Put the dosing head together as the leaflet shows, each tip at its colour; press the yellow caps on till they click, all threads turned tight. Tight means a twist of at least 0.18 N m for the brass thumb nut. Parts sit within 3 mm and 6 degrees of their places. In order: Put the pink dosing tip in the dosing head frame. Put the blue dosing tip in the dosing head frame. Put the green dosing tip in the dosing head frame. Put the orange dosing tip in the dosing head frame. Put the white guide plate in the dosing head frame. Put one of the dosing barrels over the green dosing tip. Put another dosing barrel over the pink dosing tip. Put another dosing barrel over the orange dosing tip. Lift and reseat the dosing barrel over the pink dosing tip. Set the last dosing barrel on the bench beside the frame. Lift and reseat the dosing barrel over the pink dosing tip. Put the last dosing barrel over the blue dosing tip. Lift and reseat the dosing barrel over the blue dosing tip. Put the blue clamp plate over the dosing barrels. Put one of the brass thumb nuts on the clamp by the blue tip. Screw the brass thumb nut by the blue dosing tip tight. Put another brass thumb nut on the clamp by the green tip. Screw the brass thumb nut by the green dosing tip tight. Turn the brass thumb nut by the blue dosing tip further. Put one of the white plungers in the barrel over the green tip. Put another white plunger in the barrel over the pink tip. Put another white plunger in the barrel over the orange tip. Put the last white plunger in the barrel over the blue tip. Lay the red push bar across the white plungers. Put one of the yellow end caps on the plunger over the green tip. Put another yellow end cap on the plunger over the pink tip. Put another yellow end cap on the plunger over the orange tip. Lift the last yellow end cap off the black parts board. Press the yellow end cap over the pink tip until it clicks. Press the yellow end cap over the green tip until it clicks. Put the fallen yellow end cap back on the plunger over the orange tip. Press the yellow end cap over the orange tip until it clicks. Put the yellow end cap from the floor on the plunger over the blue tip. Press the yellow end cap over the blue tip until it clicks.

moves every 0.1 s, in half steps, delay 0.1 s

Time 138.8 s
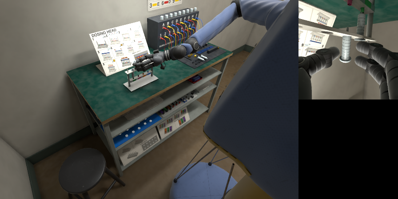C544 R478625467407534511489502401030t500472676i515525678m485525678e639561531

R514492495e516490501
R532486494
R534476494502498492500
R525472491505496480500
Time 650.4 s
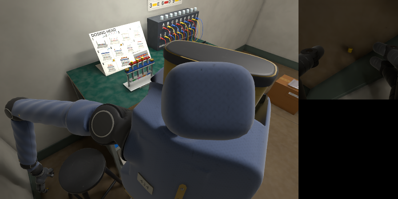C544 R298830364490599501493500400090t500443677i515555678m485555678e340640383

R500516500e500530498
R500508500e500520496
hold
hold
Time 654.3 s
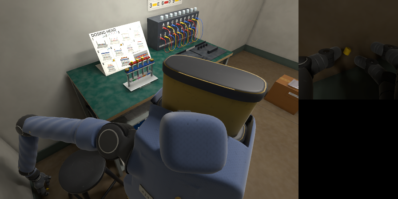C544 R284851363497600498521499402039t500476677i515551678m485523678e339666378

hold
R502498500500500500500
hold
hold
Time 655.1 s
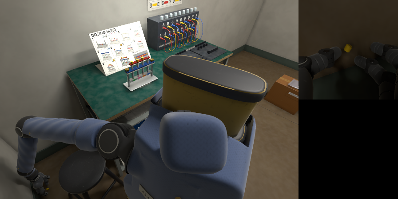C544 R283852363498600498519498402039t500476677i515551678m485523678e339668377

R502508498
R500506500
R500506502
R500506502
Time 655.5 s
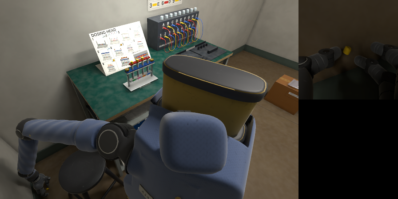C544 R283854362498600499518499402039t500476677i515551678m485523678e339670376

R500508500
R500508498
R500508498
R500506500
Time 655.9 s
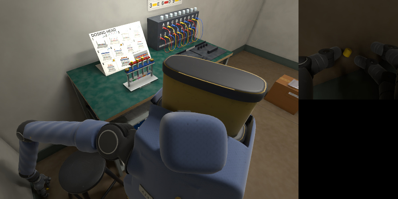C544 R283857362498600499518499402039t500476677i515551678m485523678e339673374

R500506500
R500504500
R500502500
R500500500
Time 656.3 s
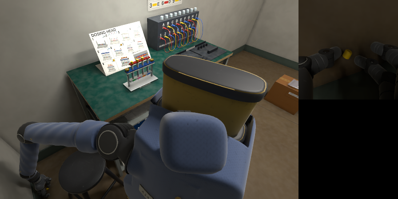C544 R283859363498600499518499402039t500476677i515551678m485523678e340674373

R500500500
R500500500
hold
R502500500
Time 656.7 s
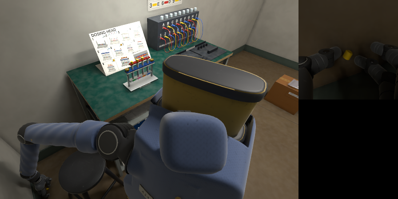C544 R283859363498600499518499402039t500476677i515551678m485523678e340675373

hold
R500500500
R500496500
hold
hold
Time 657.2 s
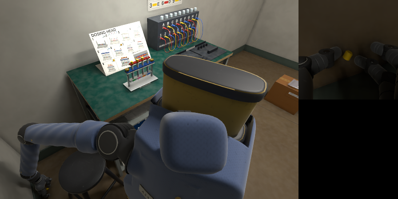C544 R283860363498600499518499402038t500476677i515551678m485523678e340675373

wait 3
R500496498t500503500m500496499
hold
Rm500496499
Rt500503500m500497499
Rt500503500m500497499
Rm500497499
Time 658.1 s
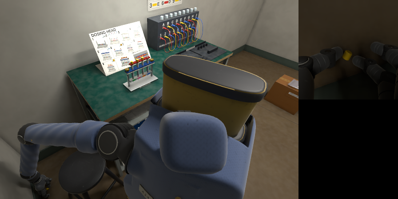C544 R283860362498600499518499402033t500479677i515551678m485518677e340675373

Rt500503500m500497500
Rt500504500
Rt500503500m500497500
Rt500503500m500497499
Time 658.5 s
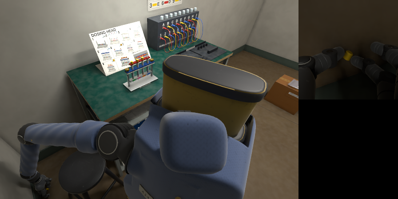C544 R283860362498600499518499402028t500483677i515551678m485515677e340675373

Rt500504499m500496499
hold
Rt500505498
Rt500506498
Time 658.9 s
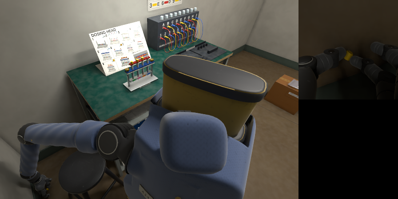C544 R283860362498600499518499402025t500485677i515551678m485514676e340675373

Rt500498499m500502500
Rt500498499
Rm500502499
Rt500497500m500502500
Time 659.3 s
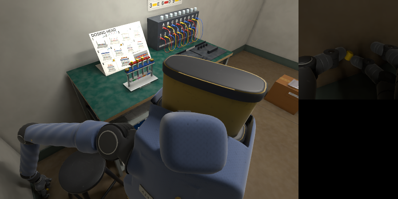C544 R283860362498600499518499402027t500484676i515551678m485516677e340675373

Rt500496501m500502500
Rt500496501m500502501
Rm500501501
Rm500500501
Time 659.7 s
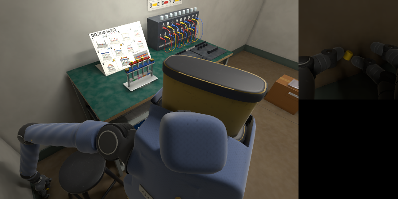C544 R283860362498600499518499402032t500480677i515551678m485518677e340675373

hold
Rm500500501
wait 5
R500494500
hold
hold
hold
hold
R502498500
hold
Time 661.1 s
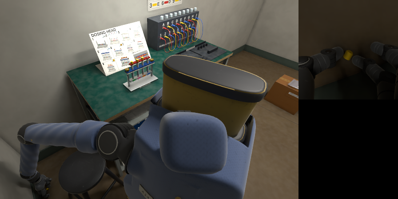C544 R283860362498600499518499402032t500480677i515551678m485519678e340675373

R500498500
Rt500501500
R500498500
hold
hold
Rt500500501
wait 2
Rt500499500
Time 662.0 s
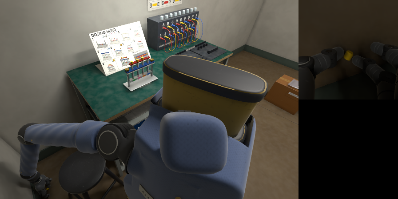C544 R283860362498600499518500402032t500480676i515551678m485519678e340676372

Rt500498500
hold
Rt500498500
hold
R500496500
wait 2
Rt500498500m500498500
Rt500503500m500495498
hold
Rt500503500m500495498
Rt500503500m500496499
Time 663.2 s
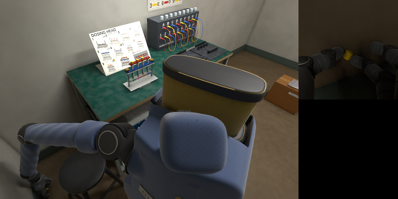C544 R283860362498600499518499402029t500481676i515551678m485514677e340676373

Rt500503500
Rm500496499
Rm500496498
Rm500495498
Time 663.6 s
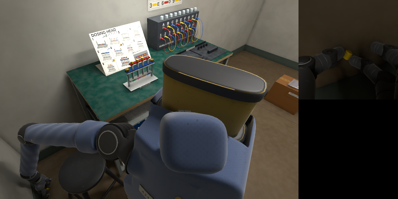C544 R283860363498600499518499402027t500482677i515551678m485512676e340676373

hold
hold
hold
hold
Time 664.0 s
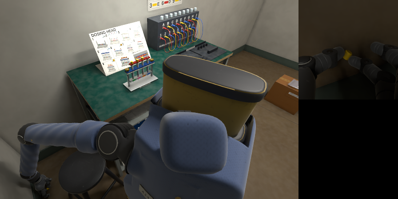C544 R283860362498600499518499402027t500482677i515551678m485511676e340676373

R502496500
R502494500
R500492500
R498488500
R500486500
R500484500
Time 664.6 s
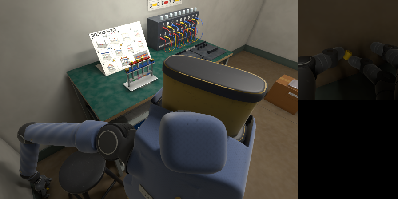C544 R283859362498600499518499402026t500482677i515551678m485511676e340674374

R500484500
R500484500
R500484500
R500486500
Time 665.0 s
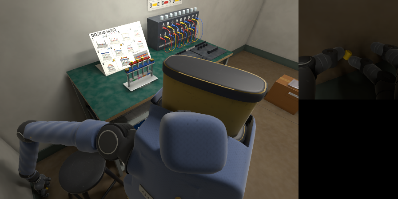C544 R283856362498600499518499402026t500482677i515551678m485511676e339671375

hold
R502496500
hold
hold
R504484500
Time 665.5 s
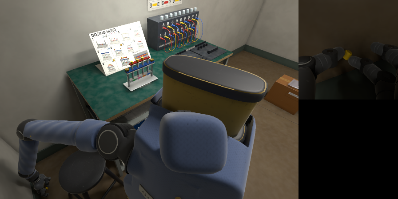C544 R283855362498600499518499402026t500482677i515551678m485511676e339671376

R508472500
R516462503
R528460504
R536464506
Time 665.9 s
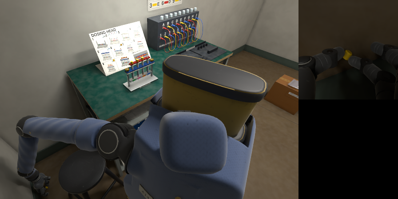C544 R286849363497600499518499402026t500482677i515551678m485511676e340664382

R538472504
R532480504
R524486503
hold
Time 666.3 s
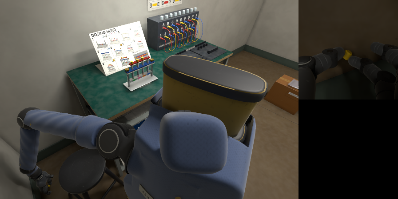C544 R293844364497600499518500402026t500482677i515551678m485511676e341658388

R504494500
hold
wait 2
R500494500
R500486500e497498488
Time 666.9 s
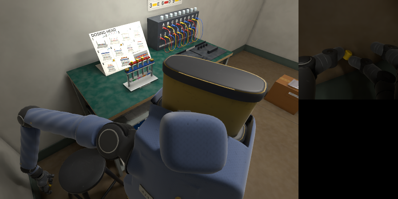C544 R294844364498600499518499402026t500482677i515551678m485511676e341658388

R502478500e497488488
R500472498e499484490
R500466500e498480492
R500458500e498472492
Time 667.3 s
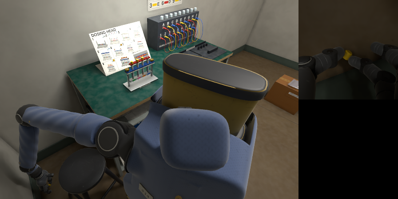C544 R294839364498600499518499402026t500482677i515551678m485511676e341652388

R500452500e498466494
R502446500e500462498
R502450500e500464496
R500450502e498464494
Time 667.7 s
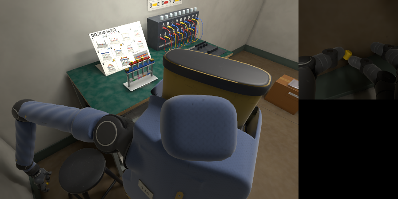C544 R294829364498600499518499402026t500482677i515551678m485511676e341642389

R500456500e498468492
R500460502e499472490
R500454502e498466492
R500456500e498468492
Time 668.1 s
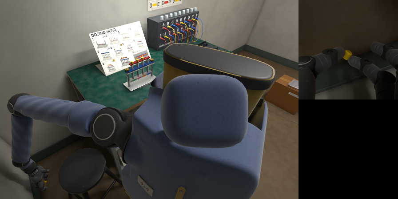C544 R294820364498600499518499402026t500482677i515551678m485511676e341633389

R502460500e498472492
R502460500e498472492
R500460500e498472492
R500460500e498474492
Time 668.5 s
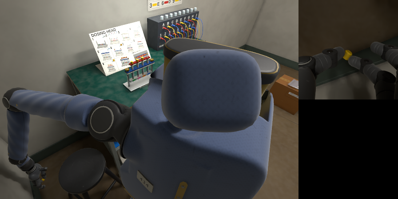C544 R294811364498600499518499402026t500482677i515551678m485511676e341624389

R500458500e498472492
R500458500e498470492
R502464500e498476492
R502464500e498478492
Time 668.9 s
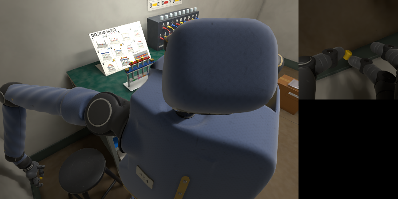C544 R294803364498600499518499402026t500482677i515551678m485511676e341616389

R500462500e499474490
R502460500e499472490
R502454500e498468492
R502452502e498466492
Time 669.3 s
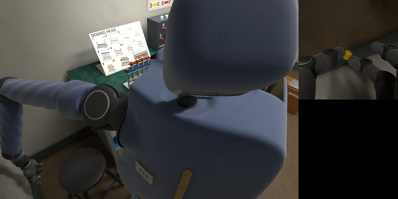C544 R294795364498600499518499402026t500482677i515551678m485511676e341608389

R500452500e498466492
R500454500e498466492
R500458500e498470492
R502460500e498474492
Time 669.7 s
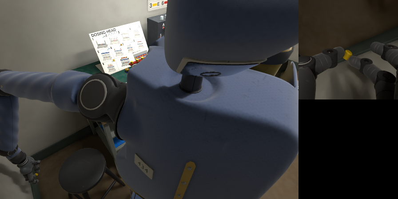C544 R294785364498600499518499402026t500482677i515551678m485511676e341599389

R502458500e498472492
R502458500e499470490
R500454500e499468490
R502452500e498466492
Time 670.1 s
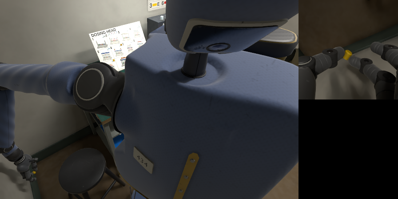C544 R294777364498600499518499402026t500482677i515551678m485511676e341590389

R502454500e498466492
R500456500e498468492
R500458500e498472492
R502458500e498472492
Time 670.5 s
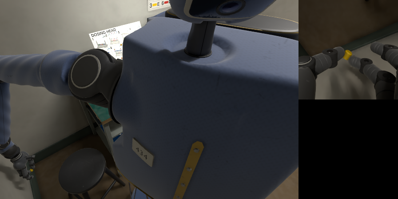C544 R294768364498600499518499402026t500482677i515551678m485511676e341581389

R502460500e499472490
R502464502e497476486
R502470500e497480484
R502476500e497488486
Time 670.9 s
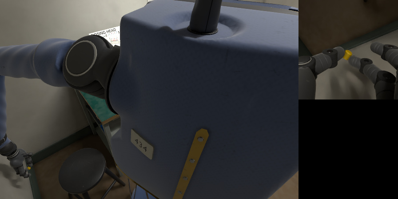C544 R294760364498600499518499402026t500482677i515551678m485511676e341573388

R502484500e499496490
hold
hold
hold
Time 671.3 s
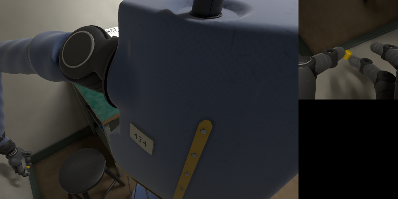C544 R294758364498600499518499402026t500482677i515551678m485511676e340572387

hold
R504474498
R504452498
R508428502
R512410499
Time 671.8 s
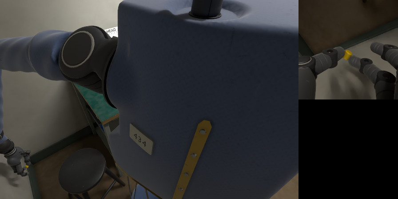C544 R295751364497600499518499402026t500482677i515551678m485511676e342565394

R516400497
R520396495
R524396495
R528396494
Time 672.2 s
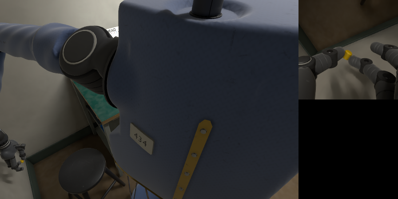C544 R298730363497600499518499402026t500482677i515551678m485511676e349551409

R533398490
R539402488e537468554
R543404486e541474554
R547406485
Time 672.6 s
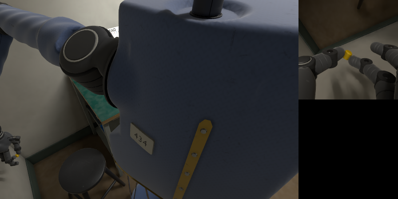C544 R306708361497600499518499402026t500482677i515551678m485511676e359542423

R551410483
R557412483500500498500
R561416479
R563418477e532484532
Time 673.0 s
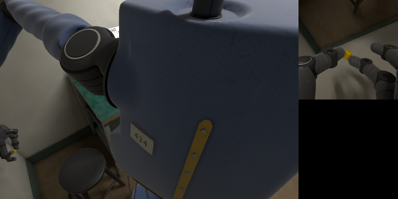C544 R317688357497600499518499402026t500482677i515551678m485511676e368536433

R567422478e531488528
R571426476e529488526
R574430474e523488519
R576432472e519488515
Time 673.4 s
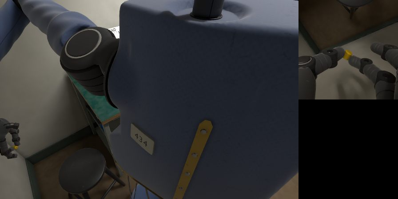C544 R332671352497600499518499402026t500482677i515551678m485511676e376532440

R580436472e517492513
R584440469e515494513
R586444469e510496507
R586446469e504498502
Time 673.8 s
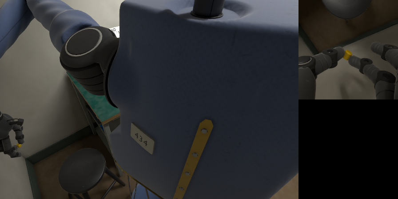C544 R349658346497600498518499402026t500482677i515551678m485511676e380530443

R588450467e500498502
R584456469e494500496
R551472481
R519490491
